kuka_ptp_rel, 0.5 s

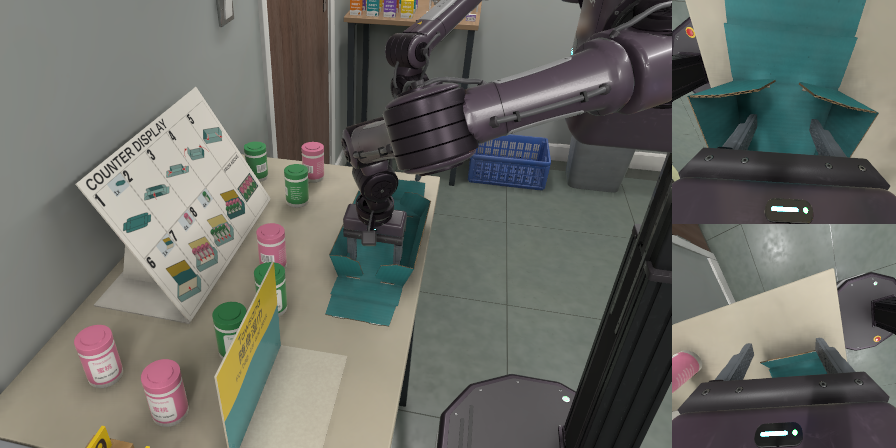R joints 82 48 -110 104 -65 -16 66, 434 -226 52, 7 -4 -100, -97 22 -7, 89. L joints 79 30 -113 94 -53 -7 60, 433 81 15, 0 -17 -99, 100 -2 0, 76. Torso joints 841. Base. Camera 294 966 712, 20 -80 -57, -97 -24 0

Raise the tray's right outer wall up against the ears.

R: PTP_REL {A1 -2.65, A2 -5.02, A3 -0.52, A4 -3.50, A5 2.34, A6 -1.47, A7 -3.85}
R: GRIP(90.1)
L: PTP_REL {A1 0.03, A2 -0.37, A3 0.07, A4 -0.30, A5 -0.21, A6 0.12, A7 0.16}
SET_base({forward -0.1, left 0.2, turn_left 0.06})
